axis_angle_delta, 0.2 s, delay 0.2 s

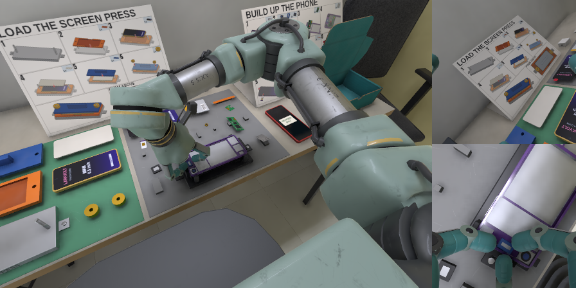R 412 -120 845, 14 -32 -94, -99 -6 -13, 19, tips 0 -18 132, 16 8 132, -15 8 132. L 503 277 1046, 75 -66 -6, -66 -75 -1, 142, tips 0 82 147, 71 -41 147, -71 -41 147. Base. Head -27 49. Camera 94 -33 1283, 58 -30 -76, -45 -89 0

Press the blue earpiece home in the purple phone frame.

right position: 0.4 1.1 2.4; rotation: 1.00 -0.06 0.05 5.2; gripper: 2.0; thumb: 0.0 0.0 0.0; index: 0.1 0.0 -0.1; middle: -0.1 0.1 0.1
base: 0.0 0.0 0.0
